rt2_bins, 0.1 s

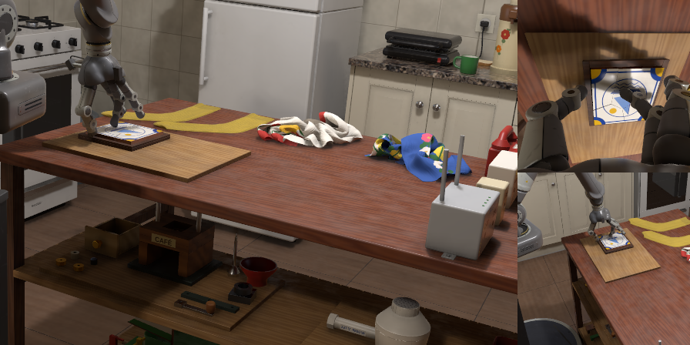R 522 -70 57, 11 -5 -99, 94 -33 12, 57, tips 0 -41 176, 30 107 170, 0 39 178, -30 107 170. Camera -1313 -793 560, 94 16 -30, 20 -98 8

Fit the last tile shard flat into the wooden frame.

0 133 121 137 129 132 128 90 128 125 128 128 131 125 128 131 128 128 130 127
